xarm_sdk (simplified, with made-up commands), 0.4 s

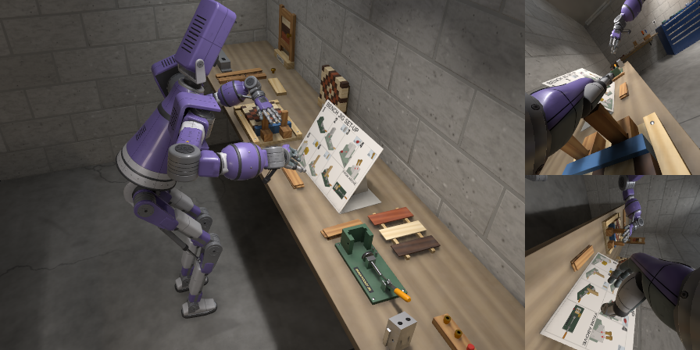R 390 -369 1026, 79 0 -61, -1 100 0, 43, tips 15 18 125, 24 76 126, 6 76 125, -10 41 66. L 442 126 909, 5 -44 -90, -10 89 -44, 28, tips 55 -104 75, 27 -141 100, 4 -153 102, -18 -145 97. Base. Camera -183 -1583 1966, 27 76 -59, 94 -33 0
right.set_servo_cartesian([389.8, -368.8, 1026.3, -179.7, 52.2, -179.5])
right.set_gripper_position(377)
right.move_thumb(15.2, 18.1, 124.5)
right.move_index(24.1, 75.7, 125.9)
right.move_middle(6.5, 75.6, 125.4)
right.move_ring(-10.0, 40.6, 66.4)
left.set_servo_cartesian([441.8, 125.7, 908.8, -153.9, 0.2, -173.8])
left.set_gripper_position(249)
left.move_thumb(55.3, -104.0, 74.7)
left.move_index(26.5, -140.9, 100.3)
left.move_middle(4.4, -153.2, 102.0)
left.move_ring(-17.6, -144.6, 97.1)
base.move(0.0, 0.0, 0.0)

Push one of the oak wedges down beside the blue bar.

right.set_servo_cartesian([390.0, -368.6, 1026.2, -179.7, 52.2, -179.5])
right.set_gripper_position(378)
right.move_thumb(15.2, 17.4, 124.5)
right.move_ring(-10.0, 40.6, 66.0)
left.set_servo_cartesian([440.2, 123.7, 880.4, -153.9, 0.1, -173.8])
left.set_gripper_position(251)
left.move_thumb(55.2, -104.3, 74.7)
left.move_index(26.9, -143.6, 96.3)
left.move_middle(4.4, -153.3, 101.8)
left.move_ring(-17.4, -144.8, 97.9)
base.move(0.0, 0.1, 0.0)
